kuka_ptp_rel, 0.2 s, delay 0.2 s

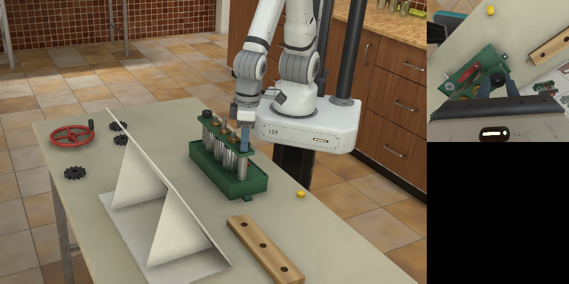R joints 10 15 127 1 38 66, 451 -71 162, 0 1 -100, 98 22 0, 31. Torso joints 510. Base. Camera 1589 195 776, -84 -26 -47, -32 95 4

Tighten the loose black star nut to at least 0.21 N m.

PTP_REL {A1 0.01, A2 -0.26, A3 0.39, A4 -0.28, A5 -0.53, A6 22.59}
GRIP(0.0)
